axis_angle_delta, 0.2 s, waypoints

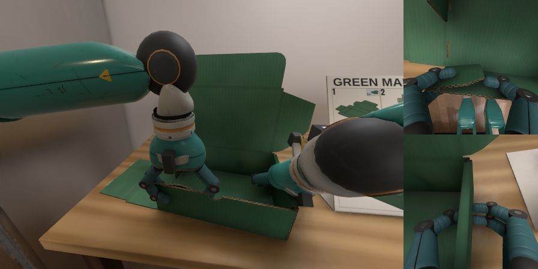R 494 -123 20, 66 0 -76, -3 -100 -3, 5, tips 0 -12 130, 12 10 130, -12 9 130. L 402 79 43, 7 -1 -100, -3 -100 1, 41, tips 0 29 129, 12 -31 131, -12 -28 131. Base. Head 8 23. Camera 200 13 270, 91 13 -39, 14 -99 0

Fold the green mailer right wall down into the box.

right position: 0.3 -0.4 -0.3; rotation: -0.76 -0.33 -0.56 1.7; gripper: 0.0; thumb: 0.0 1.2 -0.7; index: 0.0 -0.7 -0.5; middle: 0.0 -0.2 -0.1
left position: -2.1 -1.0 -0.1; rotation: 0.47 -0.30 -0.83 0.2; gripper: 4.2; thumb: 0.0 0.2 0.0; index: 0.0 0.3 0.0; middle: 0.0 -0.1 -0.1
base: 0.0 0.0 0.0
head: -0.1 0.0
